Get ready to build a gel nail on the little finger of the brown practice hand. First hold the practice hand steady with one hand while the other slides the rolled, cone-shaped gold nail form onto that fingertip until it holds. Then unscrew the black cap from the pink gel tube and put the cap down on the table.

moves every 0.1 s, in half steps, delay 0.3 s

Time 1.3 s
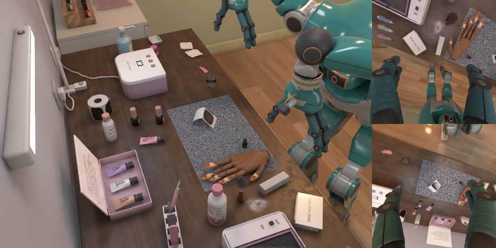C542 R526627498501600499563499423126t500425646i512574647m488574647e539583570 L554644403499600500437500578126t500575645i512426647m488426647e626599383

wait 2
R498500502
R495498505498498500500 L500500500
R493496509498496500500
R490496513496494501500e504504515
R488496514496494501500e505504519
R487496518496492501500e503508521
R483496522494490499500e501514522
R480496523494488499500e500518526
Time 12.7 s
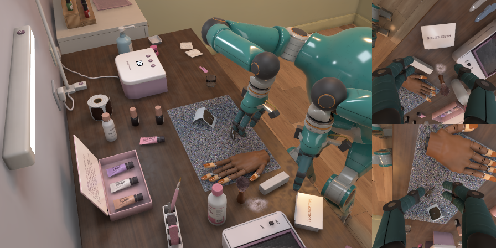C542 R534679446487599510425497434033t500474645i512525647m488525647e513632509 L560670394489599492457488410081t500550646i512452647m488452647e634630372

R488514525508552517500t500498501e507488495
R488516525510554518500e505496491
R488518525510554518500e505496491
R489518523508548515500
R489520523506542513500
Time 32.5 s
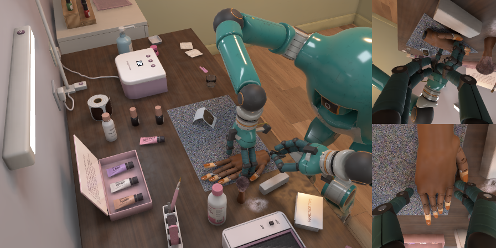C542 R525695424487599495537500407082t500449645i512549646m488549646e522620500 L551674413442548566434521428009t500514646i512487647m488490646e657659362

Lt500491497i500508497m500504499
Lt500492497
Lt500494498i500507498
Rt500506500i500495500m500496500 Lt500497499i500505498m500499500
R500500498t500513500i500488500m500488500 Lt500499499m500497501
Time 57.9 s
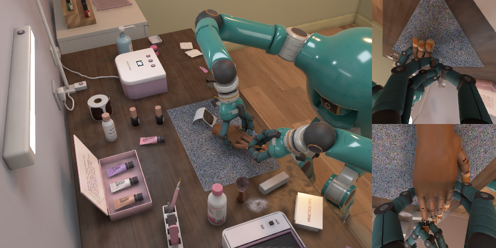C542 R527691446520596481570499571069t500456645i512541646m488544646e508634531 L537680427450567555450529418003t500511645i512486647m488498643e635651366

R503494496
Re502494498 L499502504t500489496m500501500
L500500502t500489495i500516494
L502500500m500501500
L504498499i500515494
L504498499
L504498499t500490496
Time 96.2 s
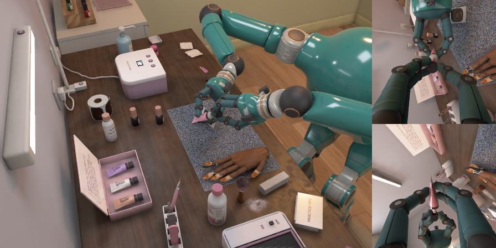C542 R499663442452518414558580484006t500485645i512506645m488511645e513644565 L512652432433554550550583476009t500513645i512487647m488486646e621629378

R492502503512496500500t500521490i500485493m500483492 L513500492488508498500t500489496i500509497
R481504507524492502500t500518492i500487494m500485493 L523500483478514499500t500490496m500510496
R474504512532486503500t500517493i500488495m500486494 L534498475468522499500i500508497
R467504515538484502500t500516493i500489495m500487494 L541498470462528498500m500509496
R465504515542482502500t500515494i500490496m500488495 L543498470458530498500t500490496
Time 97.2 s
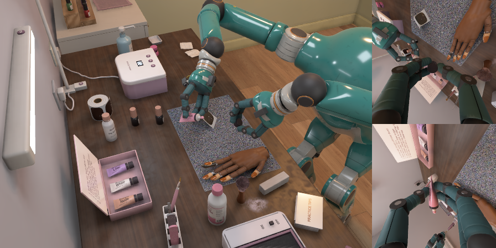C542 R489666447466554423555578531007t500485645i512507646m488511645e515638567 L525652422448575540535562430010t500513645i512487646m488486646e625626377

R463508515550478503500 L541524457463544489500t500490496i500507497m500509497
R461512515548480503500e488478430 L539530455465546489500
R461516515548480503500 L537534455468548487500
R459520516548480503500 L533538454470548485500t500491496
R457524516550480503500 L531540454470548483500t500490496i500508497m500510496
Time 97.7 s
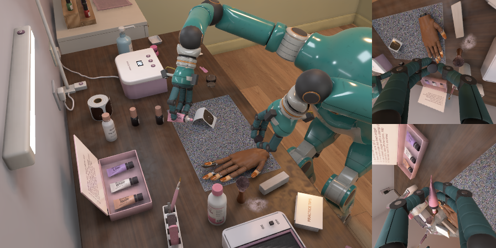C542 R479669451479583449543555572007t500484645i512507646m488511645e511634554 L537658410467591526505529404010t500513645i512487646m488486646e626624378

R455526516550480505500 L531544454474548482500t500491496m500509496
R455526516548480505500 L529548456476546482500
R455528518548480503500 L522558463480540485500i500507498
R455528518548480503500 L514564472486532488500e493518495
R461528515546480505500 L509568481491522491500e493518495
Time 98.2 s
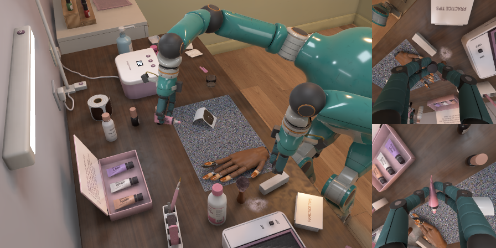C542 R468675456483598487525517595007t500484645i512507646m488511645e509631533 L546669397489599510463505407010t500513645i512487646m488486646e625627377

R466530513542482504500 L503568490493514493500
R474536510530488502500 L501560496497508495500
R483540508518492503500 L500550500498506498500
R491542505510496501500 L500540500
R498542502 L500532500
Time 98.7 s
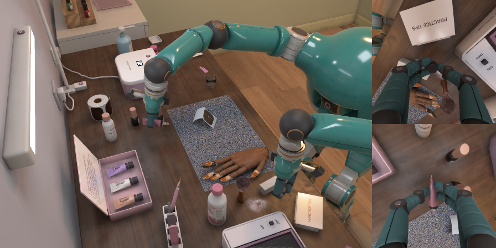C542 R458683461480595524508477597007t500484645i512507646m488511645e512634510 L549687391500600500443500418010t500514645i512487647m488486646e623632376

R500540500 L500524500
R500534500 L500520500
R500526500 L500514500
R500518500 L500510500
R500510500 L500506500
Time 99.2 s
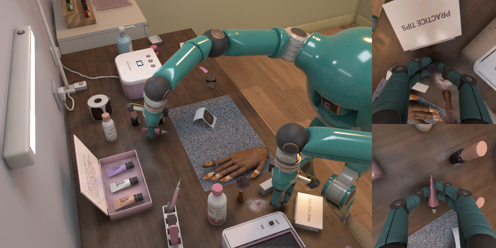C542 R456694462479593530505471595007t500484645i512507646m488511645e511640506 L549696391500600500442500419010t500514645i512487647m488486646e622637375

R500506500 L500504500
hold
R500506500 Lt500489496i500509497m500509497
Lt500487495i500510496m500510496
Lt500486494i500511495m500512495
Rt500511496i500492496m500490496 Lt500488495i500509496m500510496
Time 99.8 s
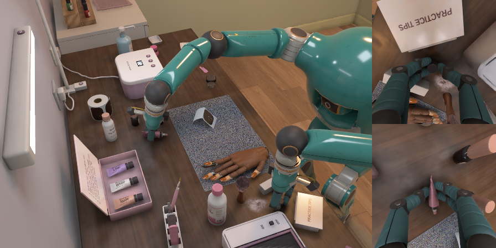C542 R456697462479593529506471596007t500485645i512507646m488511645e511641507 L549698391500600500442500419010t500514645i512487647m488486646e622638374

Rt500504499i500496499m500496499 Lt500495498i500504499m500504499
Rt500499500i500501500m500501500 L500504500t500501500i500499500m500499500
Rt500498500i500502500m500502500 Lt500502500i500498500m500498500
Rt500496500i500503499m500502499 Lt500503500i500497500m500497500
Rt500495500i500503499m500503499 Lt500505500i500496500m500496500
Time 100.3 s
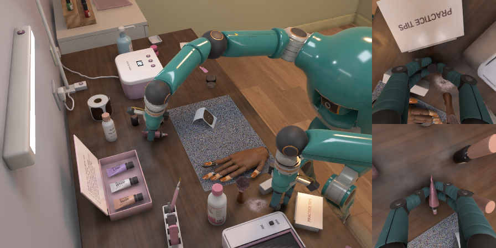C542 R456697462479593529506471596008t500485645i512507646m488512645e511642507 L549698391500600500442500419010t500513645i512487646m488486646e622638374

R500504500t500489501i500514500m500509500 Lt500509500i500491500m500492500
Rt500487501i500513500m500509501 Lt500510500i500490500m500491500
Rt500485502i500510500m500506501 Lt500510501i500491501m500491501
Rt500486502i500504500m500502501 Lt500507501i500493501m500493501
Rt500487503 Lt500504501i500496501m500497501
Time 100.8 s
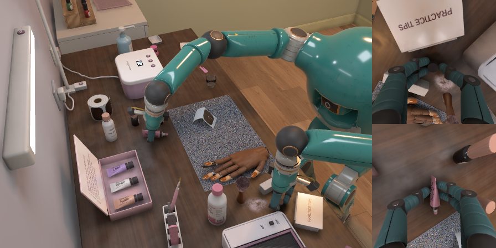C542 R456697462479593529506471596018t500482644i512516646m488519645e511642507 L549698391500600500442500419022t500520645i512481646m488480646e622638374

R498506498500498500500t500487503 Lt500497500i500502500m500502500
R499506496498498500500 Lt500489497i500508498m500508498
R499504492494500499500t500488503 Lt500484495i500513497m500512497
R500506488490500499500 Lt500486495m500511497
R500506486488500500500t500490503 Lt500506503i500496502m500496502
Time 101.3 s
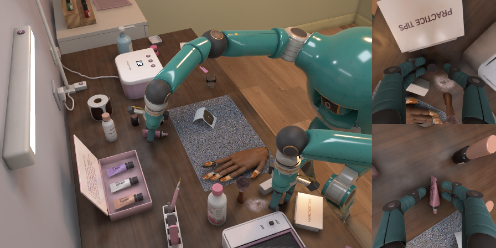C542 R456696463479593529505472596030t500475644i512523646m488523647e511641507 L549698391500600500442500419033t500525645i512476646m488475646e622638374

R500506484486500500500 Lt500511504i500492502
R500506484484500500500 Lt500512504i500491502m500492503
R500506484484500498500t500495501 Li500492502m500494502
R500506488486500498500 Li500498501m500495502
R499504490490500499500t500499500 Lt500504501m500495501
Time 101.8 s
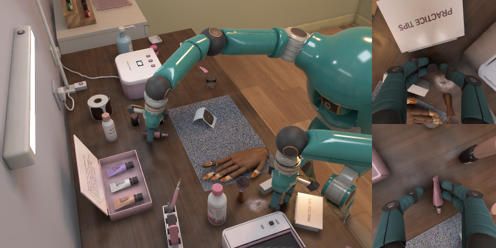C542 R456696459479596518506482598037t500469647i512523646m488523647e510641510 L549698391500600500442500419024t500521645i512480646m488480646e622638374

R501502494494500499500t500501500 Li500501500
Rt500502499 L500506500
Rt500504499
Rt500505499 Lt500501501i500502500
Rt500501499i500505500m500506500 Li500502499m500498500
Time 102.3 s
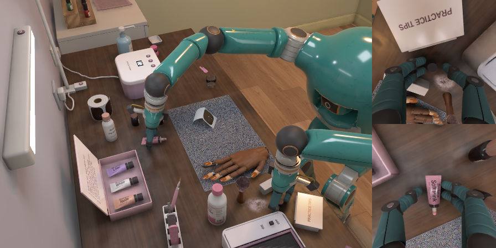C542 R456697457479597509505492600038t500467647i512523646m488523647e509641514 L549697391500600500442500419032t500525646i512476647m488476647e622638374

R498498498t500498499i500508500m500508500 L500502500t500501500
R498492498 L500498500t500501500i500500499m500499500
R500482500t500498500i500504500 L500486500i500499500m500502500
R502472502 L500472500t500499500m500503500
R504462501500500502500 L502460500500500502500t500498500
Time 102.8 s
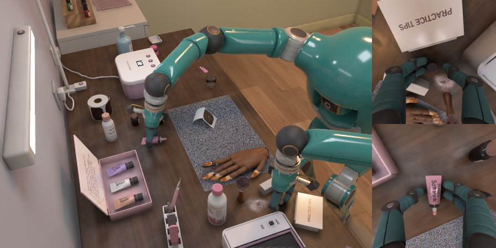C542 R456697456480597509506492600041t500470645i512528646m488528647e509641514 L549697391500600500442500419032t500525646i512479646m488475647e622638374

R508454499497500504500 L504454501497500504500t500501500i500496501m500498500
R518444499495500507500e507462523 L507446505495500505500t500509500i500489501m500490500
R527438498493500509500 L513440508493500507500i500490500
R533438497490500511500 L517438509492500511500
R531446496490500511500 L517444509490500511500e528466502
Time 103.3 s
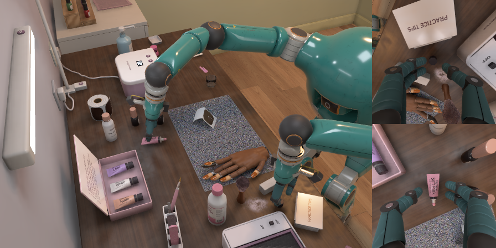C542 R457687456478597508506493600045t500468645i512530646m488531647e509637515 L550688391499600499442498419033t500525646i512476647m488476647e623634375

R522460499493500507500 L513458506493500507500e522472503
R514474500497500504500 L509472505495500505500
R506488499 L506488501
R502498498500500500500
hold
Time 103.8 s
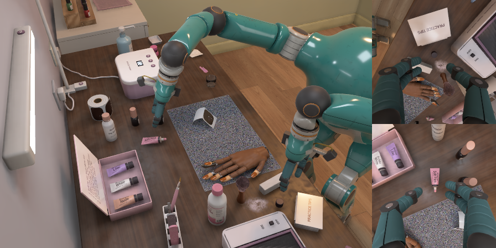C542 R464673456469595501506501600045t500468645i512530646m488531647e511628523 L553674393490599492442488419050t500534646i512467646m488467647e630626375

hold
hold
hold
hold
hold
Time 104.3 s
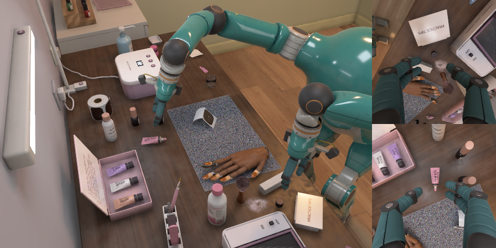C542 R465672456469595501506501600045t500468645i512530646m488531647e511628524 L554673393489599491443487419050t500534646i512467646m488467647e631626375

hold
hold
hold
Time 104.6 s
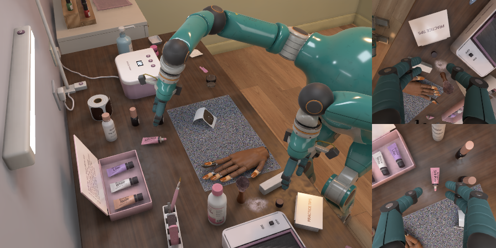C542 R465672456469595501506501600045t500468645i512530646m488531647e511628524 L554673393489599491443487419050t500534646i512467646m488467647e631626375

hold
hold
hold
hold
hold
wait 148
done
